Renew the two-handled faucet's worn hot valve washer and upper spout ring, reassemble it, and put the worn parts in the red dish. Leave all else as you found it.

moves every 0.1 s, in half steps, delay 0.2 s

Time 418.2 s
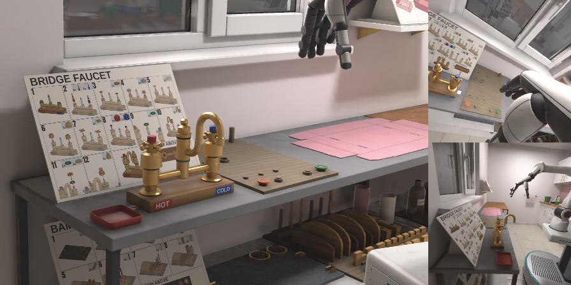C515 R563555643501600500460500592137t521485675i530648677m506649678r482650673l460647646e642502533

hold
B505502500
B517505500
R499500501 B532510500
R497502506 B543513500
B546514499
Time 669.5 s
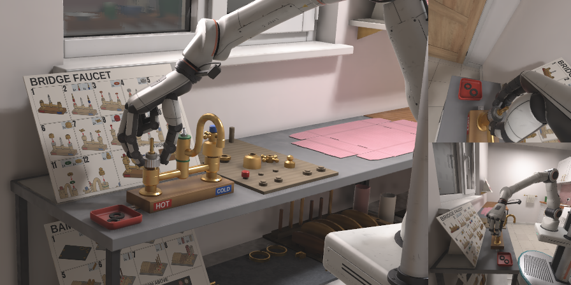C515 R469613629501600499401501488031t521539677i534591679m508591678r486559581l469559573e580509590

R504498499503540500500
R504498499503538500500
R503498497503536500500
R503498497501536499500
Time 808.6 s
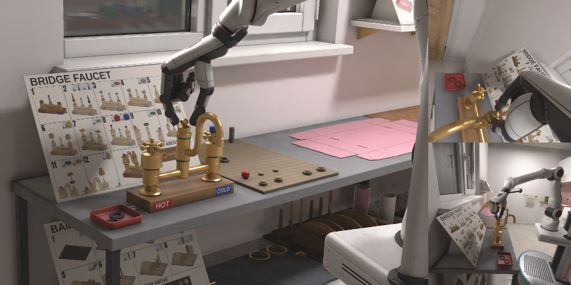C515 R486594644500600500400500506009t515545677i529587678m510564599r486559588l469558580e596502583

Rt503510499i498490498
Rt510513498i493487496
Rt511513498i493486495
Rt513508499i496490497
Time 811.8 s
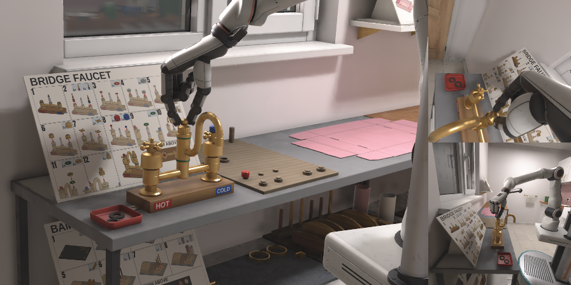C515 R486594644500600500400500506000t514551676i526581678m510564599r486559588l469558580e596502583

Rt506495500i498505500
Rt505494500i499506500
Rt498497500i504503500
Rt491501500i509500500
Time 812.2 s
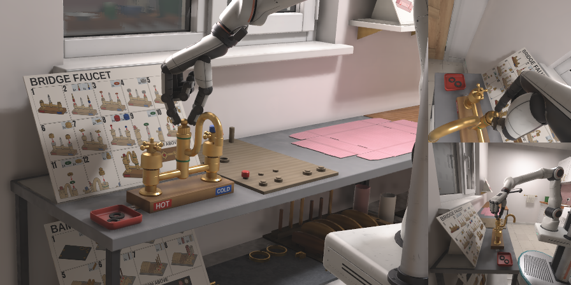C515 R486594644500600500400500506006t520547676i523585678m510564599r486559588l469558580e596502583

Rt487505500i513495500
Rt488508500i511493500
Rt495508500i504492499
Rt504511499i497489497
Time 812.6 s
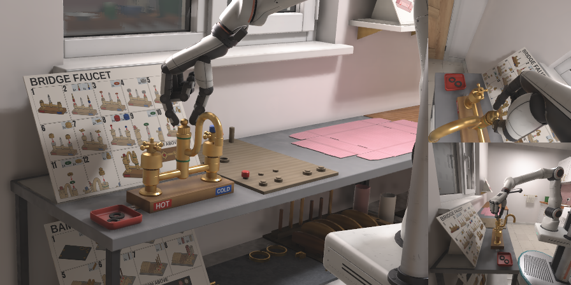C515 R486594644500600500400500506005t509548677i535584678m510564599r486559588l469558580e596502583

Rt511514498i494486496
Rt514508499i495489497
hold
Ri495490496
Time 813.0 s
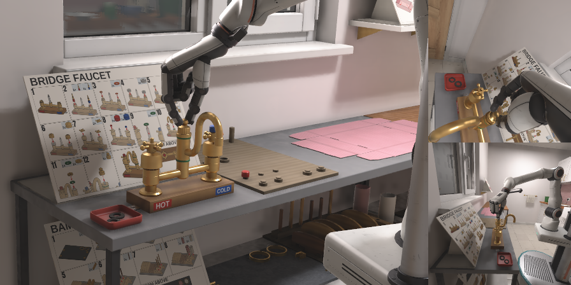C515 R486594644500600500400500506000t509556676i535577678m510564599r486559588l469558580e596502583

Rt513509498i495490495
Rt514509497i494490495
Rt516510496
Rt516511496i495489495
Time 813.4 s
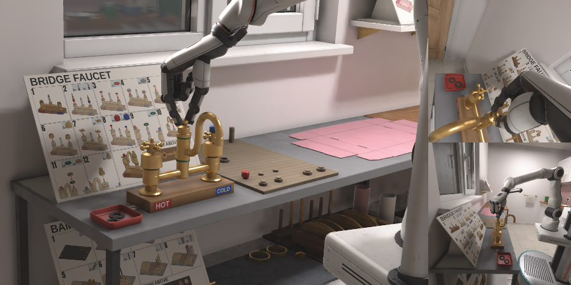C515 R486594644500600500400500506000t509555676i532577678m510564599r486559588l469558580e596502583

Rt517512496i496488495
hold
Rt510496501i497502500
Rt508494501i499505500
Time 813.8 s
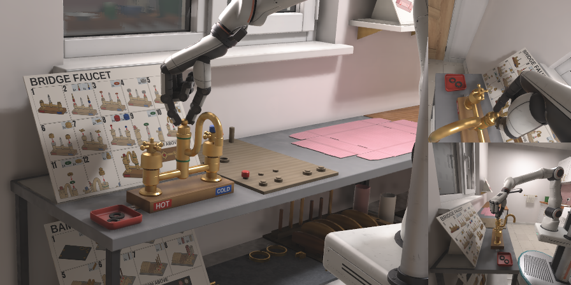C515 R486594645499600500400499506000t513553675i524580678m510564599r486559588l469558580e596502583

Rt506492501i499507500
Rt500496500i502504500
Rt493499500i507501500
Rt488504500i512496500
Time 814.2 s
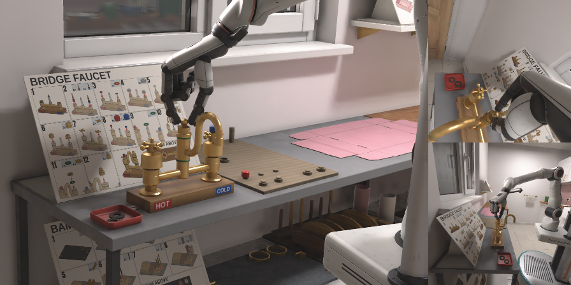C515 R486594644500600500400500506007t521547677i523585678m510564599r486559588l469558580e596502583

Rt487507500i512493500
Rt492508500i507493500
Rt501510500i500491499
Rt509513499i495487497
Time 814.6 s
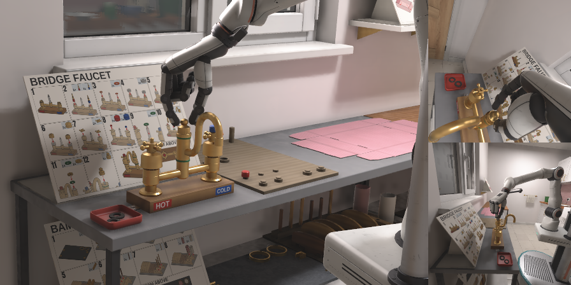C515 R486594644500600500400500506002t507550677i537582678m510564599r486559588l469558580e596502583

Rt512514497i494486495
Rt513508499i495490497
Ri495490496
Rt513508498
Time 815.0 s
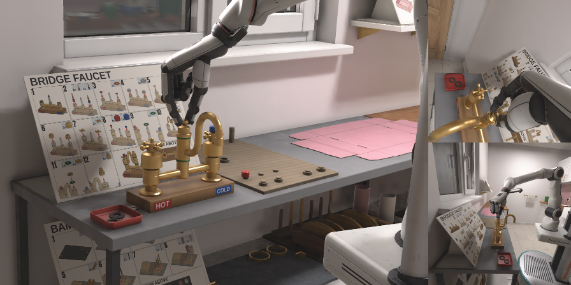C515 R486594644500600500400500506000t509556677i535577678m510564599r486559588l469558580e596502583

Rt514509497i495490495
Rt516510497i495490495
Rt517511496i495489495
Ri495489495
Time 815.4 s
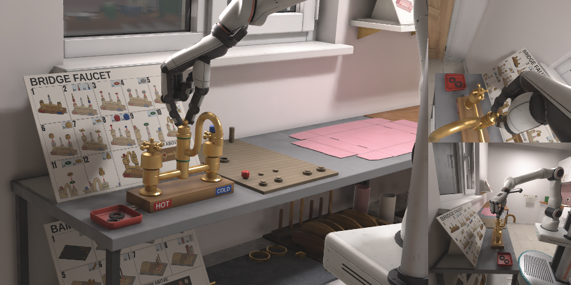C515 R486594644500600500400500506000t508555676i531578678m510564599r486559588l469558580e596502583

Rt516512496
Rt516513496i498487495
Rt510510497i500489496
Rt508500500i500498499
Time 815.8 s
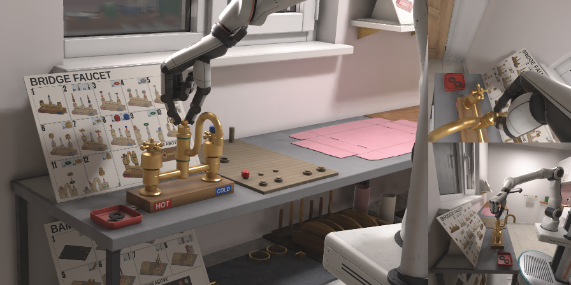C515 R486594645499600500400499506000t514553676i524580678m510564599r486559588l469558580e596502583

Rt507491501i500506500
Ri500507500
hold
hold
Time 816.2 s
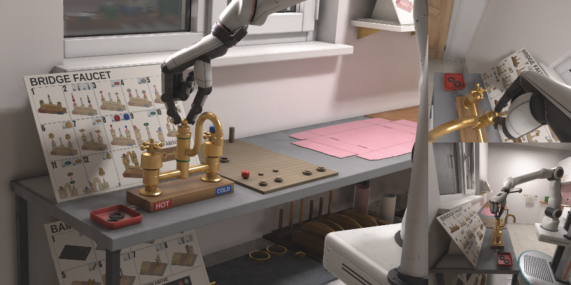C515 R486594645500600500400500506006t519548676i523584677m510564599r486559588l469558580e596502583

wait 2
Ri499500500m500499502r500499501
Rm499498506r500498505l501498504
Rr500498505
Rt500495500i499506500m499500503r499500503l500499504
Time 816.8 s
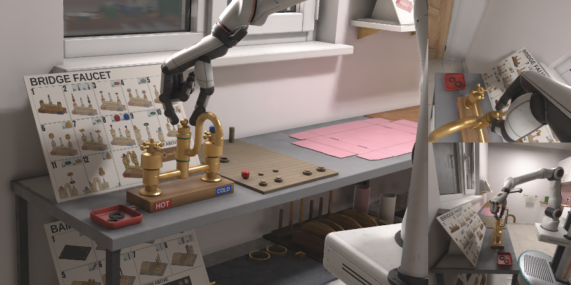C515 R486594644500600500400500506010t521545676i522588677m509562602r486558590l470557581e596502583

Rt500492500i499509500m500500501r500500502
R503498500500498500500r500500501
Rl501500500
hold
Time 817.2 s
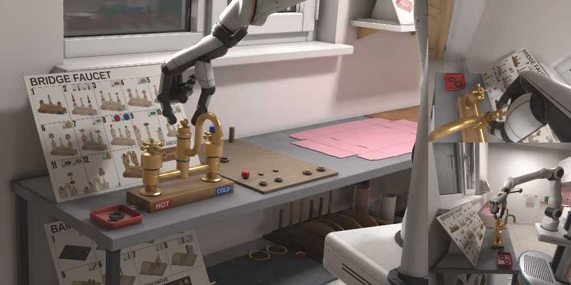C515 R486594644500600500400500506020t521538676i522596677m509562605r486557594l469556585e596502583

R501498499500494500500
R501498499500488500500
R503498500500482500500
R504498499499474501500
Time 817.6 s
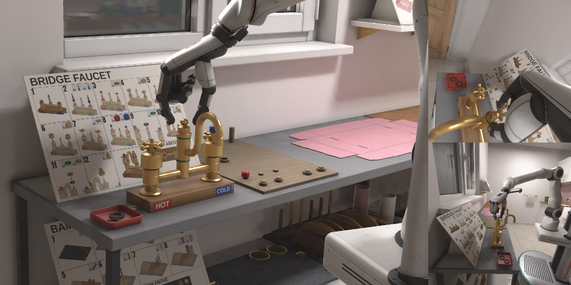C515 R486594644500600500400500502021t521537676i522597678m509562605r486557594l470556585e595503584

R503500500499468501500
R503500500500466500500
R501500499500464500500
R503498500500464500500
